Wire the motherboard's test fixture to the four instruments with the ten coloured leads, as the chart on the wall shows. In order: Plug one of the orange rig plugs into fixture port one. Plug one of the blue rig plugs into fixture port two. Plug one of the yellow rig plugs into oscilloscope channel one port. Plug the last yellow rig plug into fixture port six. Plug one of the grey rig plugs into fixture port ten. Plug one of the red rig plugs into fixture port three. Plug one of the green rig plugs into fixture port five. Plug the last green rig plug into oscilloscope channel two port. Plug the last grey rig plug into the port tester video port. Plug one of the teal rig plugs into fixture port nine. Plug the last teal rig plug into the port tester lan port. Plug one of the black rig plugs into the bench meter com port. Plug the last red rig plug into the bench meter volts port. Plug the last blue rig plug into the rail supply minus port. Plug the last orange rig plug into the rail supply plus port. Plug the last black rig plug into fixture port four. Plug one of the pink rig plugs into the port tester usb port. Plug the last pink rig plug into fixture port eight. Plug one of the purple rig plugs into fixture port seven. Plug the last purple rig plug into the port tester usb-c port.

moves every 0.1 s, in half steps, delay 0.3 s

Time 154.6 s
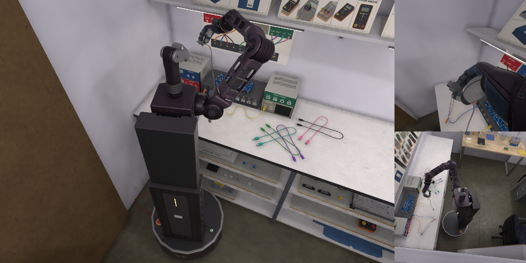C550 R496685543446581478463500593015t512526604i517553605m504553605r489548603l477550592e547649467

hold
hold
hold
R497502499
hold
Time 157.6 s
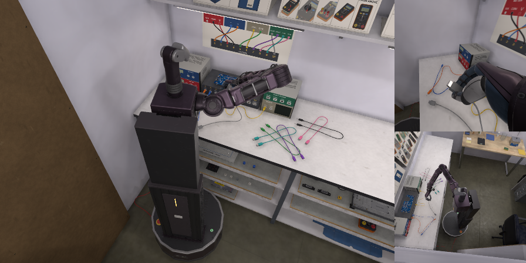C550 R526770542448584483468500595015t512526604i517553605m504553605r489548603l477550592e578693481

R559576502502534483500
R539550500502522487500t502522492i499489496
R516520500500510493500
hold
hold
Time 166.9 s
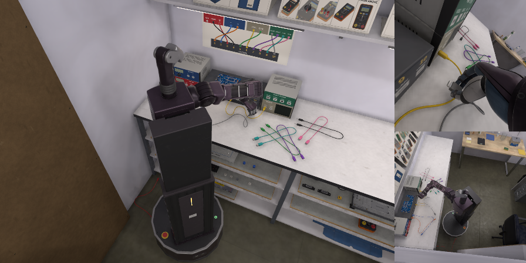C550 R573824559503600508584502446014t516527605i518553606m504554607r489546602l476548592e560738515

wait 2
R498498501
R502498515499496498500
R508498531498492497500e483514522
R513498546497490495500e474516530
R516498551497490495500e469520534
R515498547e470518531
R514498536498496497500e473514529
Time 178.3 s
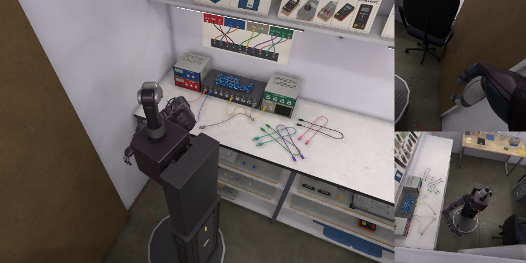C550 R394832470502598479418490444028t513520604i517560606m503560605r489561602l477563592e465757504

hold
hold
hold
hold
hold
hold
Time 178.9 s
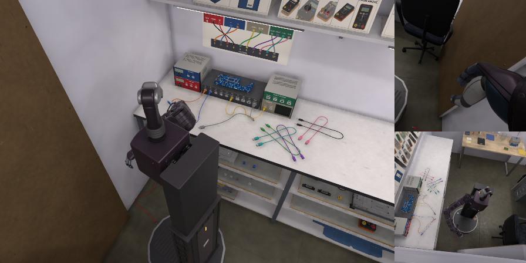C550 R394838470500598479417488445030t512518604i517561605m503561605r489561602l477563592e465760502

R500510500
R500524498
R500538498
R500544496
R500540498
R500528498
R500514498
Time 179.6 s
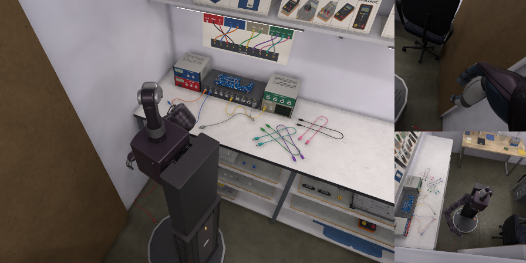C550 R394843470500598479417488445030t512518604i517561605m503561605r489561602l477563592e465763500

hold
hold
R500500498
hold
R500502500
R500506498
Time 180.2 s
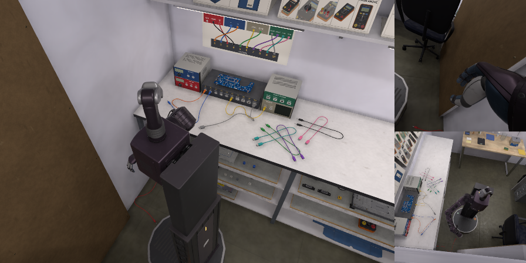C550 R394848470500598479417488445030t512518604i517561605m503561605r489561602l477563592e464767496

R500512498e498510502
R500520498e500518504
R500526500e500528504
R500532500e502534502
R500540498e500542500
R500548498e500548498
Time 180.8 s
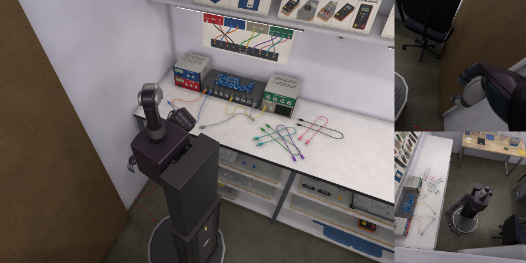C550 R394851470500598479417488445030t512518604i517561605m503561605r489561602l477563592e463769496

R498552498e498552494
R500554498e496552492
R500548498e498546496
R500540498e500542500
R498540498e500542502
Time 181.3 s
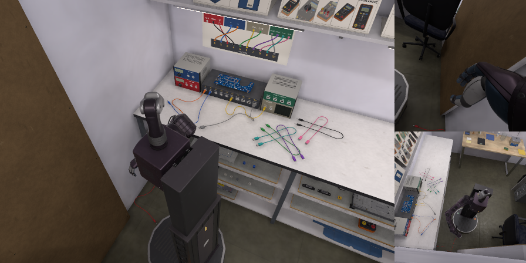C550 R394861470500598479417488445030t512518604i517561605m503561605r489561602l477563592e463780495

R498542498e500544502
R498544498e500546500
R500546500e500546500
R500546498e500548498
R500544498e500546500
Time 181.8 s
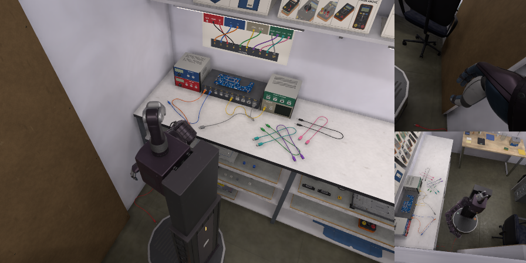C550 R394873470500598479417488445030t512518604i517561605m503561605r489561602l477563592e463791495

R500542498e502544502
R500546500e500546502
R500548500e500548500
R500548498e500548500
R500548498e500548498
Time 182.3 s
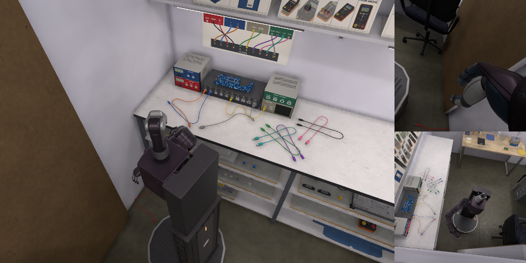C550 R394884470500598479417488445030t512518604i517561605m503561605r489561602l477563592e463802495

R500546498e500546498
R500540498e502542502
R500542500e500544500
R500540500e500542502
R500542498e500544500
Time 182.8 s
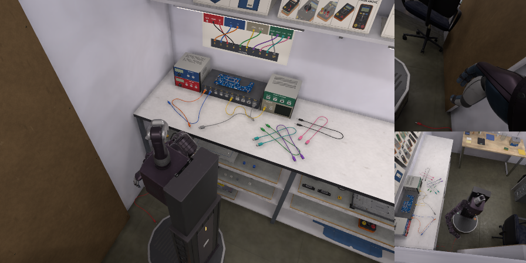C550 R394896470500598479417488445030t512518604i517561605m503561605r489561602l477563592e463814494

R500542498e500544502
R500546498e500546498
R500544498e500546498
R500544498e500544500
R500542500e500544502
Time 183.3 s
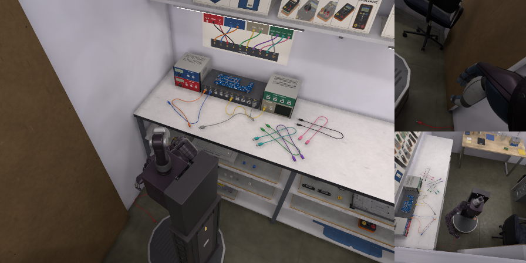C550 R394906470500598479417488445030t512518604i517561605m503561605r489561602l477563592e463824495

R498544500e500546500
R500542500e500544502
R500544498e500544500
R500544500e500544500
R500544498e500546498
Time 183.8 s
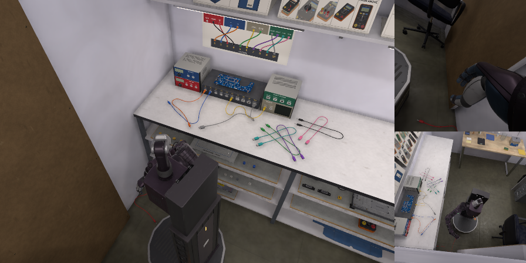C550 R394917470500598479417488445030t512518604i517561605m503561605r489561602l477563592e463835495

R500544498e500544500
R500542498e500544502
R500544500e500546500
R500544500e500546500
R500546498e500546500
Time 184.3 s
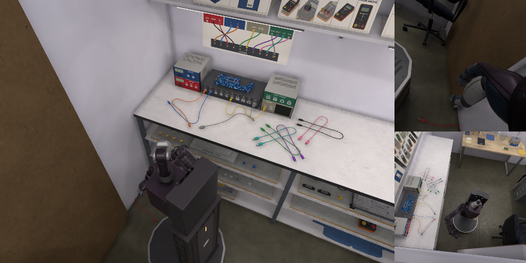C550 R394928470500598479417488445030t512518604i517561605m503561605r489561602l477563592e463846495

R498544498e500546500
R500542500e500544502
R500540500e502542502
R500536500e502540506
R500530498e502534508
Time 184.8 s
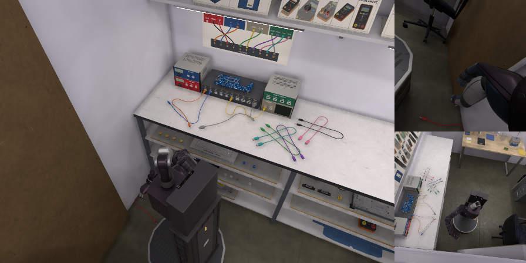C550 R394939470500598479417488445030t512518604i517561605m503561605r489561602l477563592e463857495

R500524498e502526506
R500516500e500516502
Re500508498
hold
hold
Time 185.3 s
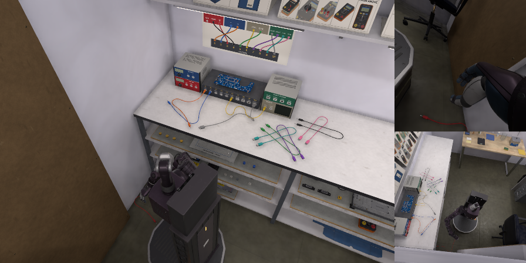C550 R394947470500598479417488445030t512518604i517561605m503561605r489561602l477563592e463866496

hold
R500502498
R500506498e500508500
R500514498e500516500
R500524500e500526502
R500534500e500534500
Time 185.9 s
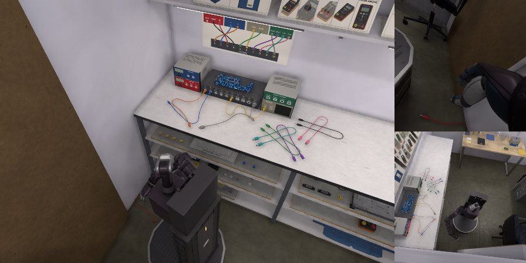C550 R394948470500598479417488445030t512518604i517561605m503561605r489561602l477563592e463867496

R500542500e500542500
R500550498e500548496
R500558500e498554492
R500556500e498554492
R500550498e500548496
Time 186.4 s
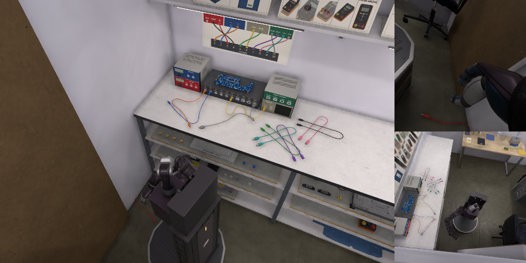C550 R394955470500598479417488445030t512518604i517561605m503561605r489561602l477563592e463874496

R500542498e500544502
R500542500e500544502
R500544500e500546500
R500544498e500546500
R500544500e500546500
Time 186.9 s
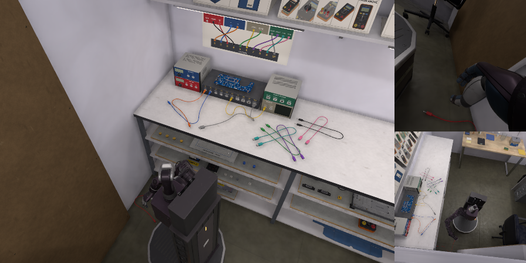C550 R394968470500598479417488445030t512518604i517561605m503561605r489561602l477563592e463886495

R500544500e500544500
R500544500e500544500
R500544498e500546498
R500544500e500546500
R500544500e500546502
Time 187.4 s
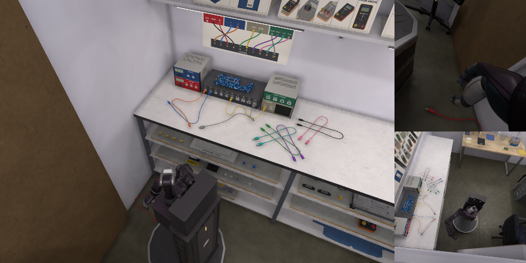C550 R394979470500598479417488445030t512518604i517561605m503561605r489561602l477563592e463897495

R498544500e500546502
R500546500e500548500
R500548498e500548498
R500548500e500548498
R500546500e500546500
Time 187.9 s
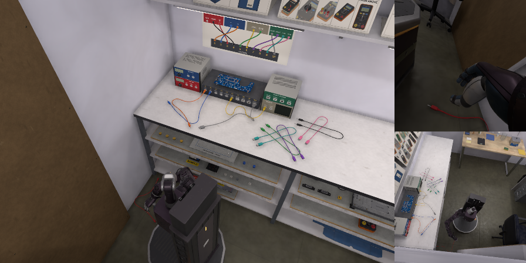C550 R394989470500598479417488445030t512518604i517561605m503561605r489561602l477563592e463908495

R500544500e500544502
R500544500e500544500
R500542500e500544500
R500544498e500546500
R500544500e500546500
